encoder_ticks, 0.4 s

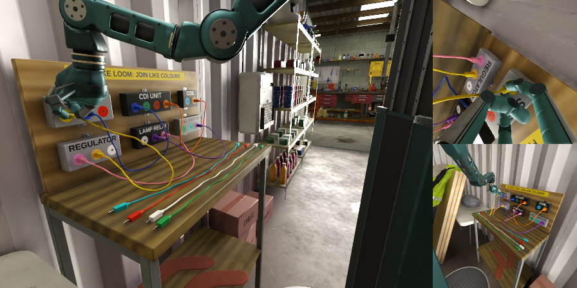R joints -20 41 66 -5 -100 34, 684 141 198, 73 -20 -66, 63 -17 75, 20, tips 0 29 105, 8 5 149, -14 8 151. Torso joints 806. Base. Camera 202 560 267, 25 -93 -27, -97 -25 -2
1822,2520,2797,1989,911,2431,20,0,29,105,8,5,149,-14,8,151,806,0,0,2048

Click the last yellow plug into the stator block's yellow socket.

1826,2529,2775,1990,924,2428,21,0,29,105,14,8,147,-17,10,150,806,0,0,2048
